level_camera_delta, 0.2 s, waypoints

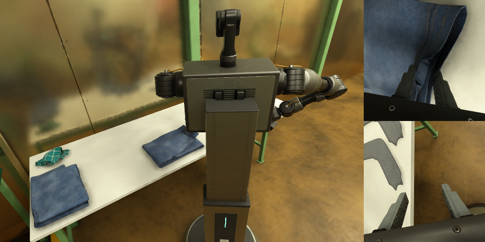R 480 828 1171, 4 81 58, 66 42 -63, 59. L -13 913 1304, -38 89 -24, 76 45 47, 30. Base. Camera 964, -4 54 84, 100 7 0

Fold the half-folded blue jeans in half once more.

R500500500 L504494501502500496517 B500500500
